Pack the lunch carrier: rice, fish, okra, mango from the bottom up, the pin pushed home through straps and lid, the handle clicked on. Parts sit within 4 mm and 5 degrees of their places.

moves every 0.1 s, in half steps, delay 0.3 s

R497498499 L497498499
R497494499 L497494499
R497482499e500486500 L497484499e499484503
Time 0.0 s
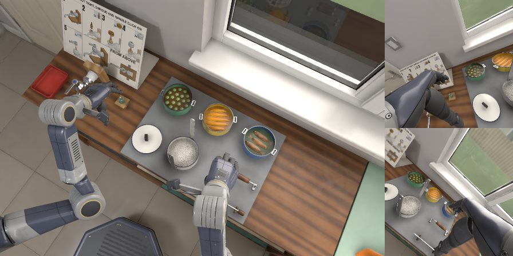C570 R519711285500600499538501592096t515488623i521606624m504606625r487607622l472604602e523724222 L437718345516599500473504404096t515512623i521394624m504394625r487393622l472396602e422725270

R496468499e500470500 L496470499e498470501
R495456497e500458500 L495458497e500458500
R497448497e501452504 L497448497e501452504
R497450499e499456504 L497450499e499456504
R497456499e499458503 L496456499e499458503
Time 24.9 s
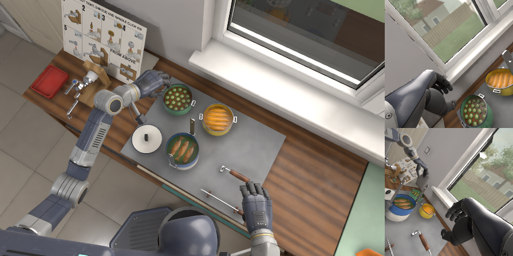C570 R542717271498589546495454589029t515525624i521569625m504569625r488570622l473571609e498739210 L478734369531591528432542440023t515472625i521434625m504434625r488433622l472432609e407727278

hold
L497498499
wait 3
L499524498
L499554498
L497582497
L497598499
L497606499
L497600499
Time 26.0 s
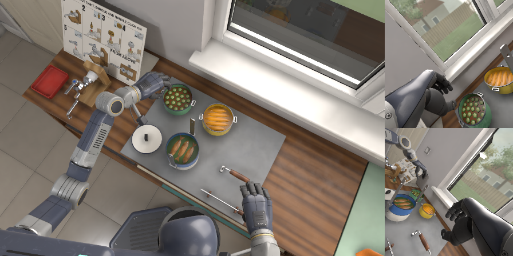C570 R542717271498589546495454589029t515525624i521569625m504569625r488570622l473571609e498739210 L478739370532591528433542440023t515472625i521434625m504434625r488433622l472432609e407728276

L497586497500500500500
L497564497
L499534498
L499508498
hold
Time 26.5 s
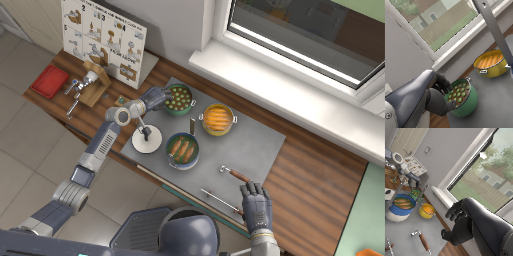C570 R542717271498589546495454589029t515525624i521569625m504569625r488570622l473571609e498739210 L477768370532591528432542440023t515472625i521434625m504434625r488433622l472432609e408731272

hold
L499514498
L499528498
L497530499
L497526499
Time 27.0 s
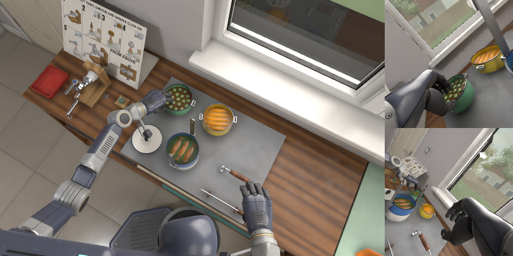C570 R542717271498589546495454589029t515525624i521569625m504569625r488570622l473571609e498739210 L477771370532591528432542440023t515472625i521434625m504434625r488433622l472432609e408731272

L499522496
L499516496
hold
L499500498
hold
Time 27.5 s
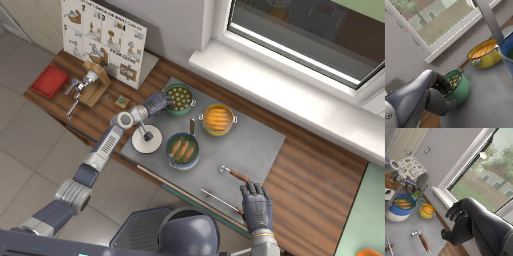C570 R542717271498589546495454589029t515525624i521569625m504569625r488570622l473571609e498739210 L477779370532591528432542440023t515472625i521434625m504434625r488433622l472432609e410730273

Lt500494500i500505500m500504500r500505500l500506500
hold
Lt500495500i500506500m500504500r500505500l500506500
Lt500495500i500506500m500504500r500505500l500506500
Lt500495500i500506500m500504500r500505500l500506500
Lt500495500i500503500m500505500r500500499l501506500
